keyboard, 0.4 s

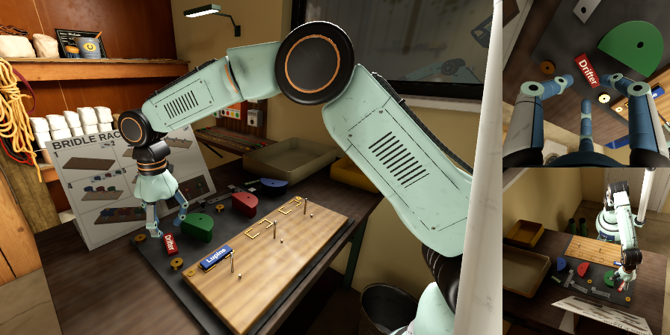R -218 366 471, 1 100 0, 86 -1 -51, 46, tips 0 -31 147, 27 16 146, -27 15 146. Base. Camera 446, 0 41 91, 100 0 0

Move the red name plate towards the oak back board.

> f3
